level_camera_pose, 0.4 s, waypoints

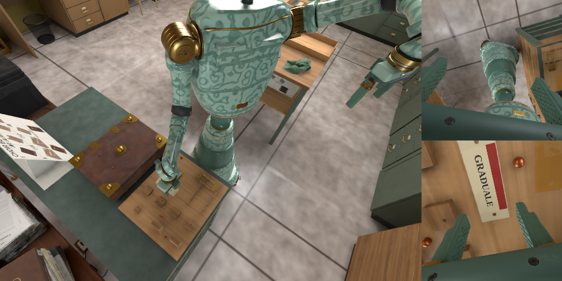R -107 957 343, 0 100 0, 58 0 82, 60. L 502 409 442, 0 100 -1, -91 0 -42, 110. Base. Camera 1008, 7 84 54, 100 -8 0
R473739336500600500558500582060 L626602361500600499409500458110 B500500500

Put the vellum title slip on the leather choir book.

R472741337500600500558500581052
